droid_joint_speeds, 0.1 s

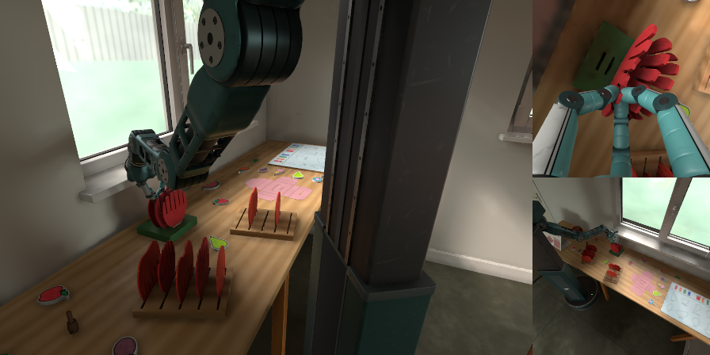R joints 60 40 57 4 -53 142, 345 -551 911, -20 -31 -93, -85 53 1, 0, tips 0 -11 152, 6 3 150, -6 3 150. Torso joints 736. Base. Camera 122 406 1353, -15 -91 -38, -99 16 1

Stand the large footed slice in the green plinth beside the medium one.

[0.01, -0.01, 0.02, 0.01, -0.01, -0.01, 1.00, 0.000, -0.143, 0.094, 0.147, 0.089, 0.129, -0.149, 0.079, 0.119, 0.000, 0.000, 0.000, 0.00]
